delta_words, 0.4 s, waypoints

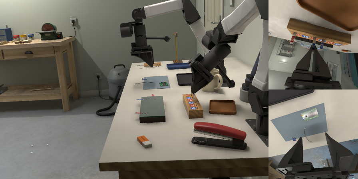R 72 268 1398, 5 100 -3, -12 -2 -99, 75. L 209 316 1030, -73 68 7, -5 5 -100, 8. Camera 1184, -2 27 96, 100 7 0

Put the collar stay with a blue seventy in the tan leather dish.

R right 0 L right 2 up 36 near 2 tipaway 2 ccw 3 tipright 3 close 8
